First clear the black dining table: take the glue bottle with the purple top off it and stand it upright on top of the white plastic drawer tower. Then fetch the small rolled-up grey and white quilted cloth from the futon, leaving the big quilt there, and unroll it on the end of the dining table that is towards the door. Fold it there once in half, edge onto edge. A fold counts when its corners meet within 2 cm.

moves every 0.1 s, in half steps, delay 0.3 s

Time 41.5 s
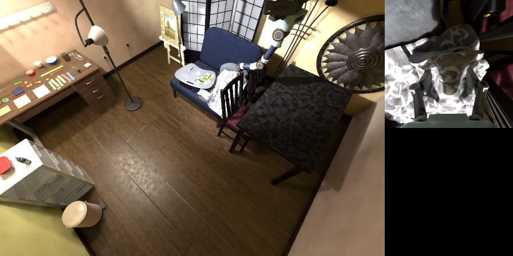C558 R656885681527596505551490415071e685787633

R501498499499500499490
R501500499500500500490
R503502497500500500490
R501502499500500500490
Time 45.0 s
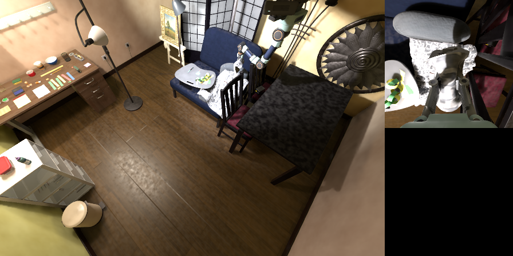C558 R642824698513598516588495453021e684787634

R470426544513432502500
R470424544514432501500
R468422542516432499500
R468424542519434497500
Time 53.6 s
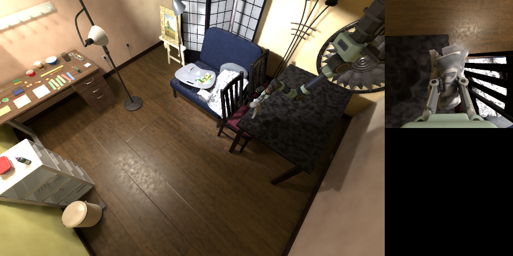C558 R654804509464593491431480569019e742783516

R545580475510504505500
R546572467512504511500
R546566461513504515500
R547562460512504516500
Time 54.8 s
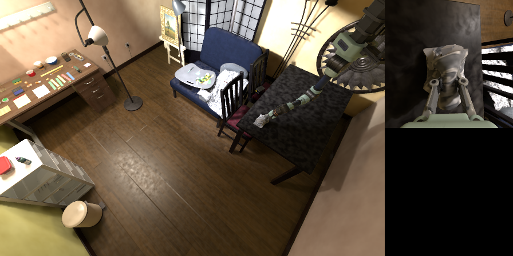C558 R682851492452587512440458568019e777788519

hold
hold
hold
hold
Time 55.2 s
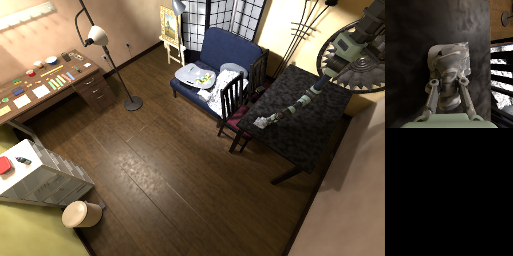C558 R686857488450586514442455568019e777788520

hold
hold
R499500501
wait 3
R500500500501500501540
R500500500501500501540
R500500500501500501540
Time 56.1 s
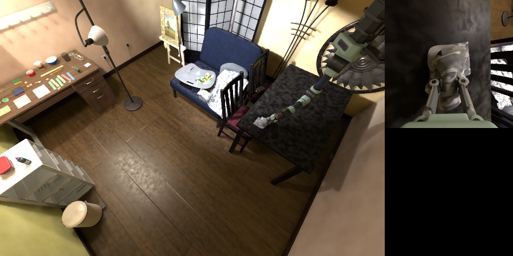C558 R686857488450586514442455568019e777788520

R500500500501500501540
R500500500500500500540
R500500500500500500531
hold
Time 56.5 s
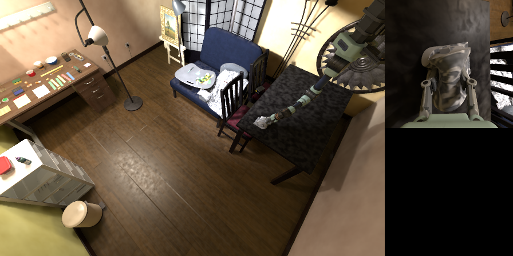C558 R686857488450585514442455568051e777788520

hold
R496492504497500497500
R491480508495498491500
R482466516490496483500
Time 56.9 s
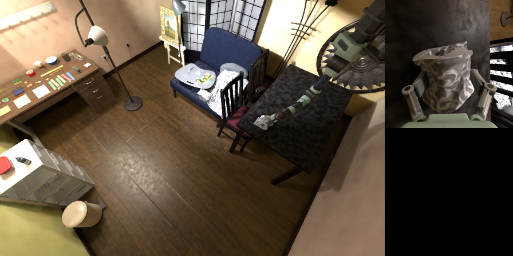C558 R686857488450585514442455568088e777788520

R475450523483494475500
R464442532479492471484
R458444540478490466500
R451452550479490465462
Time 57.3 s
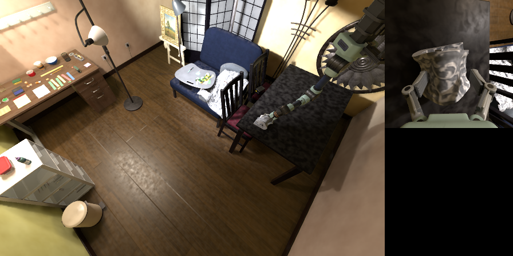C558 R683851490458590508437465569088e777788519

R449462554480492466500
R458472549483494472471
R468478537487496480500
R483488523492498485500
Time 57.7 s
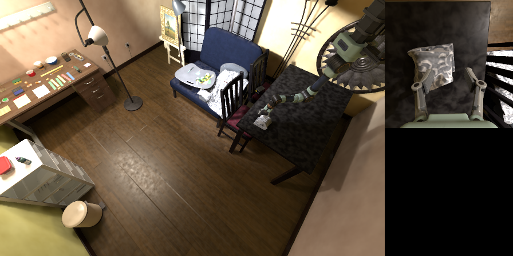C558 R674840500481598490427493568062e764788515

R492496510497498494500
hold
hold
hold
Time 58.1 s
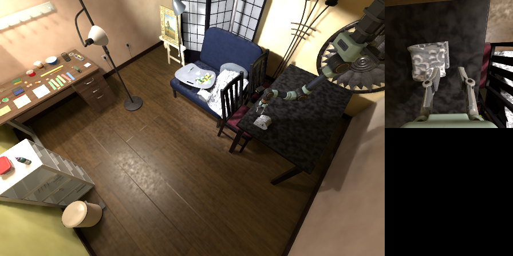C558 R668836507495598481425509565040e748785517

hold
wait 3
R499518496496500496480
R495540494491498490468
R490562498488496487500
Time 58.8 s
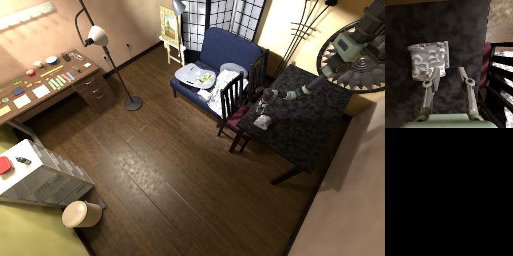C558 R668836507495598481424509565040e747785517

R492578500488496487467
R502584496488498487500
R513572488489498488500
R531542472491498490500
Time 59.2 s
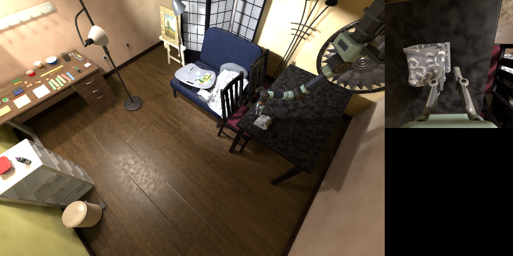C558 R667847506503597474424519562014e742783517

R546512458492498491500
R556492452493498493500
R558482450493498495500
R558482448494500497500
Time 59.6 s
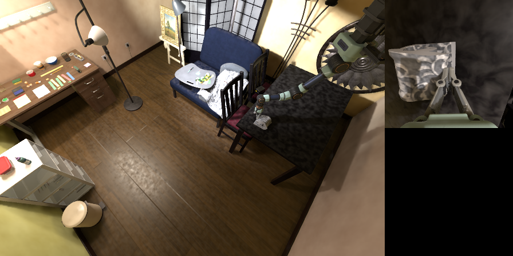C558 R671859502512593467426531559000e736781518

R561482445496500496500
R561486445
R562492444
R564498442
